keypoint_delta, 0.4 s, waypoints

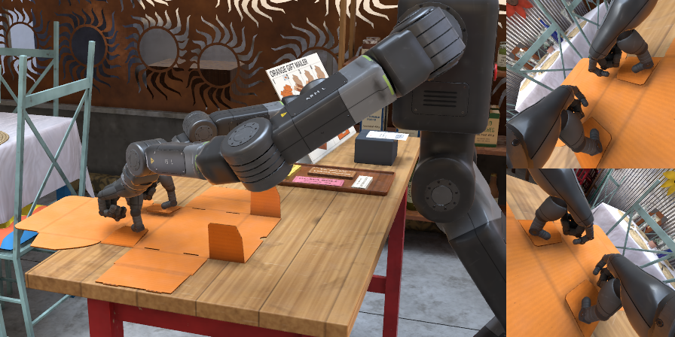R -239 563 1526, -9 100 -1, -98 -9 -18, 31, tips 16 15 108, 16 79 109, 7 43 74, -10 40 66, -21 39 60. L -276 562 1413, -6 100 6, 69 8 -72, 32, tips 16 -15 108, 16 -79 109, 7 -44 74, -10 -40 66, -21 -40 59. Base. Camera 574, 0 29 96, 100 0 0

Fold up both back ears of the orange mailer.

R504473512501500503502500496t499500500i500500500m500500499r500500500l500500500 L497475488500500497500498508t501501501i500500500m500500500r500500500l500500500 B500500500
